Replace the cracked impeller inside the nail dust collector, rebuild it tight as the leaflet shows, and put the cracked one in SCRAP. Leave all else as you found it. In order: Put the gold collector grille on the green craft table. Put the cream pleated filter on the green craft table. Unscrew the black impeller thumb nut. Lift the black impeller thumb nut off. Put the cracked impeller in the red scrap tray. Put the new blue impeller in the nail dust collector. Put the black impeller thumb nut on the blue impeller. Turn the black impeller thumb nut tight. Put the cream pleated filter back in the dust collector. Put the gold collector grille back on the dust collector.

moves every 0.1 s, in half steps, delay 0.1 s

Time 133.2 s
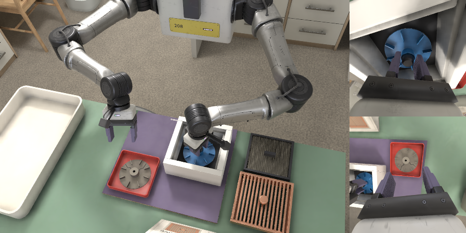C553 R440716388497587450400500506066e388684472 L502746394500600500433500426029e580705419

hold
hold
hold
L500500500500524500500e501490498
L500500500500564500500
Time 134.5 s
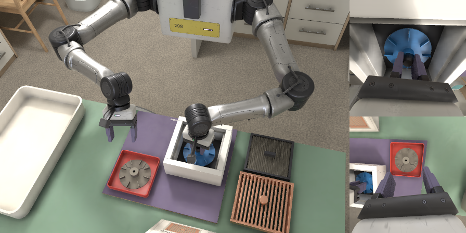C553 R441716388497587450400500506066e388684472 L502746394500600500415500552022e580701418

L498500499500600500500
L498500499500600500500
L498500499500600500500
L498500499500600500500
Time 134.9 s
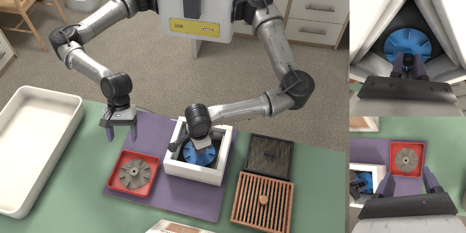C553 R441716388497587450400500506066e388684472 L502746394500600500474500597022e580699418

L498500499500602500500
L498500499500602500500
L497500501500600500500
L497500501500600500500
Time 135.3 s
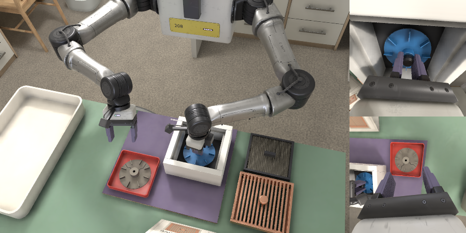C553 R441716388497587450400500506066e388684472 L502746394500600500549500587023e580698418

L499500502500578500500
L499500502502536501500
L499500502502510501500
hold
